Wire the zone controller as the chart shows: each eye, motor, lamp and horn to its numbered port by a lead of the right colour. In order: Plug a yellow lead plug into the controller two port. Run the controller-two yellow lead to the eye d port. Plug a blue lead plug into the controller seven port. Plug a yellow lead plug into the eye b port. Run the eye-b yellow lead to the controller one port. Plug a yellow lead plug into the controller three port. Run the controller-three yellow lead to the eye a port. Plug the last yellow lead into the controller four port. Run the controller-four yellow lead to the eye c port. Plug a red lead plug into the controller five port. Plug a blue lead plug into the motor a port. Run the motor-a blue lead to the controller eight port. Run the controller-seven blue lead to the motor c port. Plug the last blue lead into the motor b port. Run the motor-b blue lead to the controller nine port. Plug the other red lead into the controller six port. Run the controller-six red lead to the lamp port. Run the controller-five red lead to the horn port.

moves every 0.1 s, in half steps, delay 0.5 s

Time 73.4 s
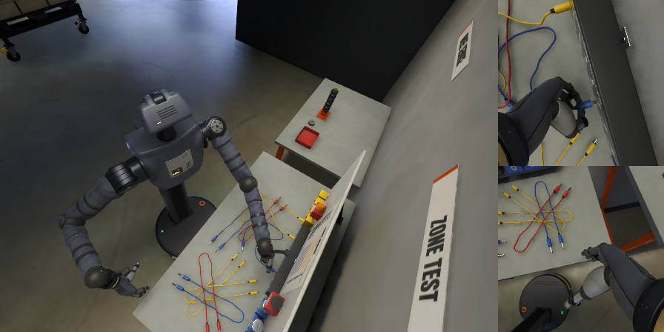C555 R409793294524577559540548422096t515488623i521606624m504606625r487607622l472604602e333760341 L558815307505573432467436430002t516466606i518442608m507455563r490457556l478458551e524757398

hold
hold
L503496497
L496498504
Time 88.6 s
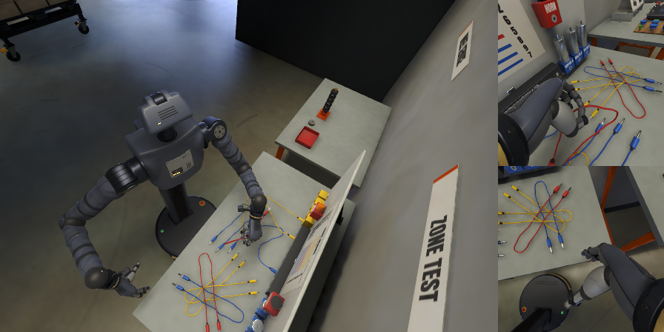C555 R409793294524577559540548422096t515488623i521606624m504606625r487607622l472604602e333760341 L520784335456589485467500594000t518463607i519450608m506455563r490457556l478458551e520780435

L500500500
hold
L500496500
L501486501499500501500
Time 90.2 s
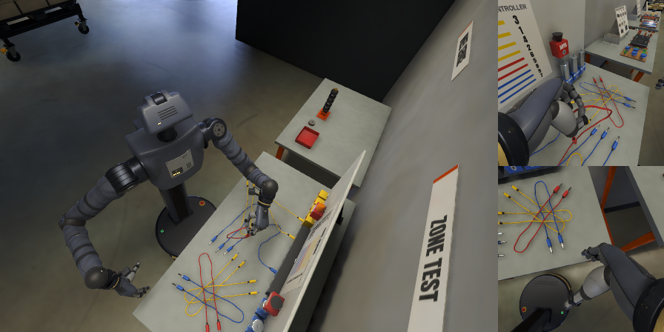C555 R409793294524577559540548422096t515488623i521606624m504606625r487607622l472604602e333760341 L522751339443580480468501595000t518463607i519450608m506455563r490457556l478458551e529772427

L511406518496496513500e546436506
L511408518495496512500e535440500
L509410517495496512500
L509410514495496512500
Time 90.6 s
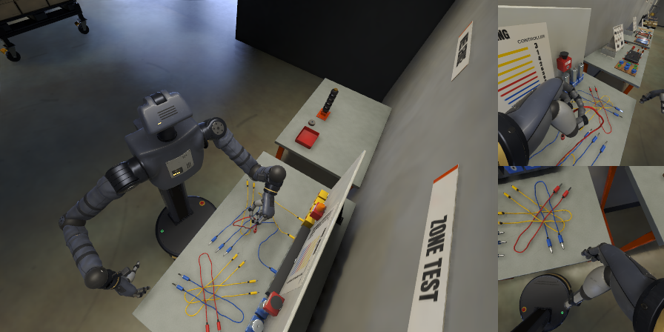C555 R409793294524577559540548422096t515488623i521606624m504606625r487607622l472604602e333760341 L524728342436573476465501594000t518463607i519450608m506455563r490457556l478458551e536762421

L509410514495496512500e529438504
L509410517495496512500e527436509
L511414518495496512500e518442498
L508422515495498512500
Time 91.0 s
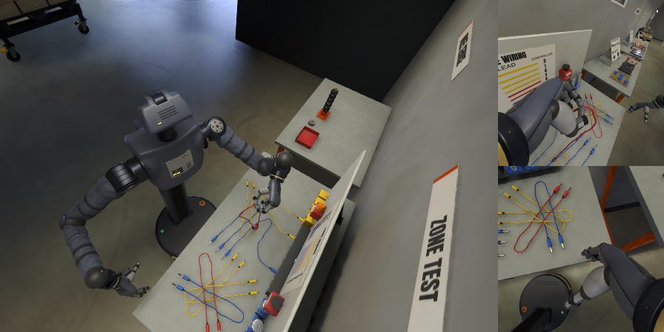C555 R409793294524577559540548422096t515488623i521606624m504606625r487607622l472604602e333760341 L526708346431566471462500593000t518463607i519450608m506455563r490457556l478458551e545749421

L506434511495498509500
L505452507496498507500
L503470503
L501486501
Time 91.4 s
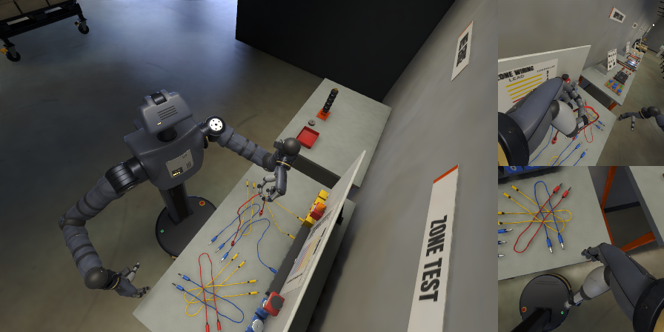C555 R409793294524577559540548422096t515488623i521606624m504606625r487607622l472604602e333760341 L528689349426559467459500591000t518463607i519450608m506455563r490457556l478458551e550736420

L500496503
hold
hold
hold
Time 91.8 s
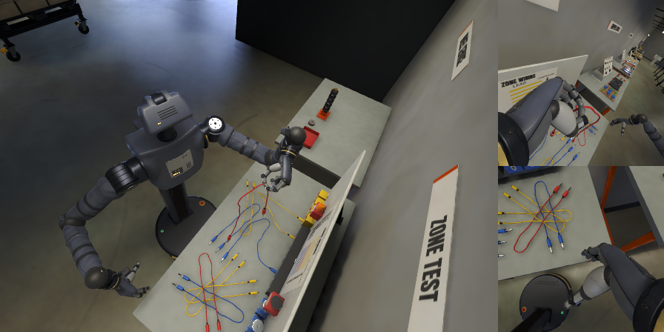C555 R409793294524577559540548422096t515488623i521606624m504606625r487607622l472604602e333760341 L529676351423553464458500591000t518463607i519450608m506455563r490457556l478458551e552727418

L500500500
hold
hold
hold
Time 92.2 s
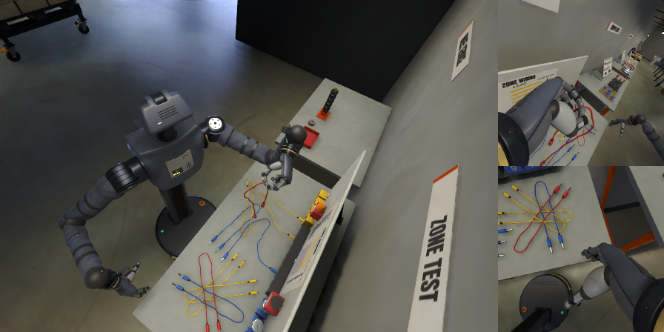C555 R409793294524577559540548422096t515488623i521606624m504606625r487607622l472604602e333760341 L529675351423553464458500591000t518463607i519450608m506455563r490457556l478458551e552726418

hold
hold
hold
hold
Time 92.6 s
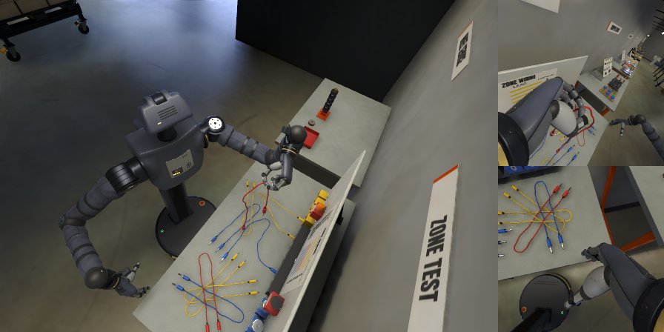C555 R409793294524577559540548422096t515488623i521606624m504606625r487607622l472604602e333760341 L529675351423553464458500591000t518463607i519450608m506455563r490457556l478458551e552726418

hold
hold
hold
hold
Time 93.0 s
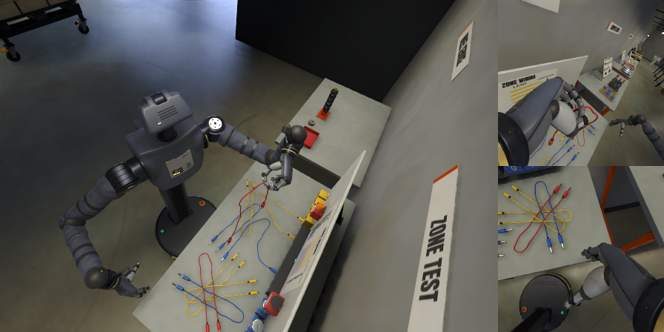C555 R409793294524577559540548422096t515488623i521606624m504606625r487607622l472604602e333760341 L529675351423553464458500591000t518463607i519450608m506455563r490457556l478458551e552726418

hold
hold
hold
hold
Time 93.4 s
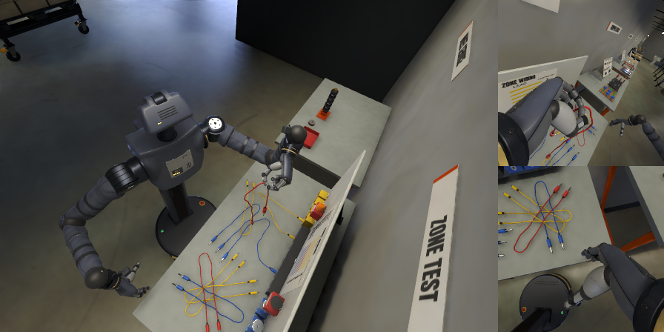C555 R409793294524577559540548422096t515488623i521606624m504606625r487607622l472604602e333760341 L529675351423553464458500591000t518463607i519450608m506455563r490457556l478458551e552726418

hold
hold
hold
hold
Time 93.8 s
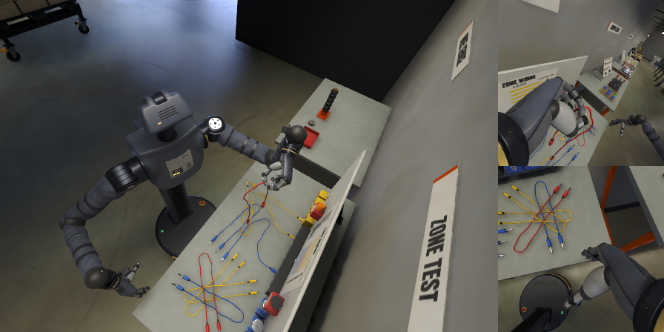C555 R409793294524577559540548422096t515488623i521606624m504606625r487607622l472604602e333760341 L529675351423553464458500591000t518463607i519450608m506455563r490457556l478458551e552726418

hold
hold
hold
hold
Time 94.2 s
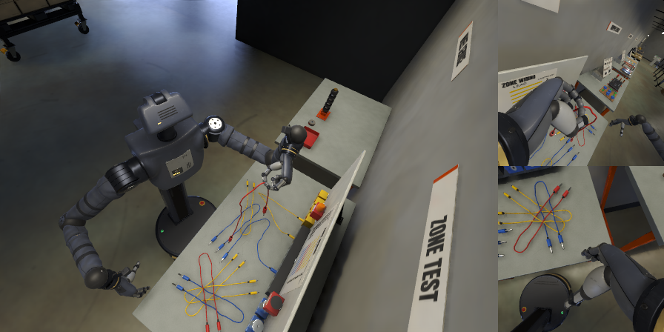C555 R409793294524577559540548422096t515488623i521606624m504606625r487607622l472604602e333760341 L529675351423553464458500591000t518463607i519450608m506455563r490457556l478458551e552726418

hold
hold
hold
hold
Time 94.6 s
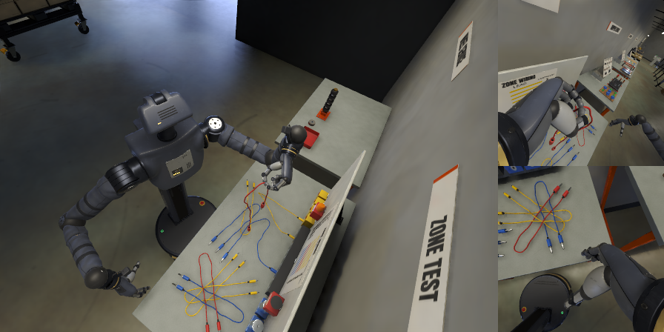C555 R409793294524577559540548422096t515488623i521606624m504606625r487607622l472604602e333760341 L529675351423553464458500591000t518463607i519450608m506455563r490457556l478458551e552726418

hold
hold
hold
hold
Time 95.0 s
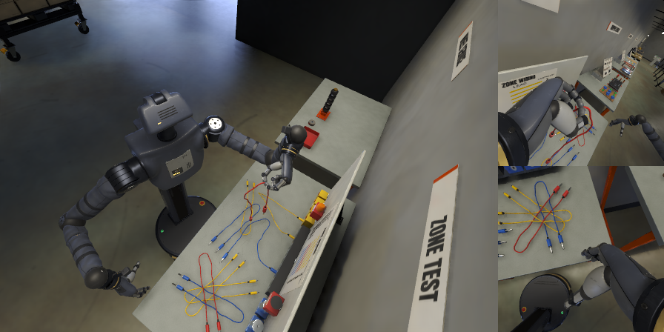C555 R409793294524577559540548422096t515488623i521606624m504606625r487607622l472604602e333760341 L529675351423553464458500591000t518463607i519450608m506455563r490457556l478458551e552726418

hold
hold
hold
hold
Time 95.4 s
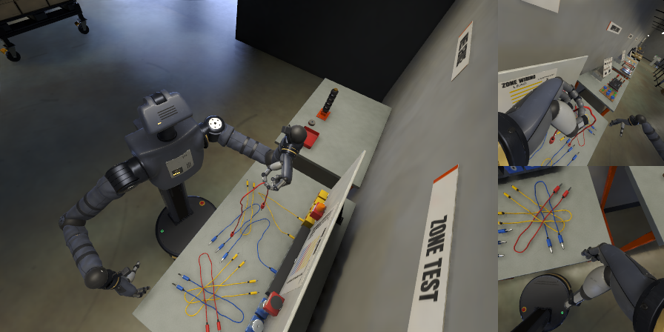C555 R409793294524577559540548422096t515488623i521606624m504606625r487607622l472604602e333760341 L529675351423553464458500591000t518463607i519450608m506455563r490457556l478458551e552726418

hold
hold
hold
hold
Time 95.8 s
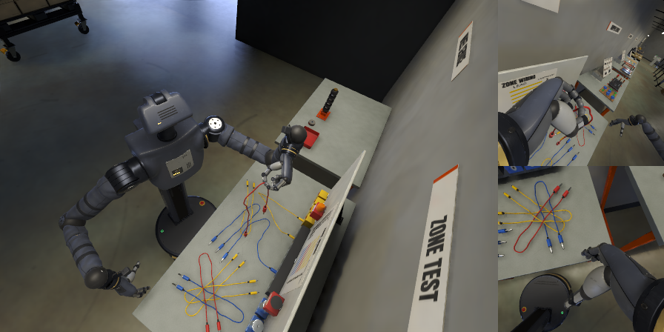C555 R409793294524577559540548422096t515488623i521606624m504606625r487607622l472604602e333760341 L529675351423553464458500591000t518463607i519450608m506455563r490457556l478458551e552726418

hold
hold
hold
hold
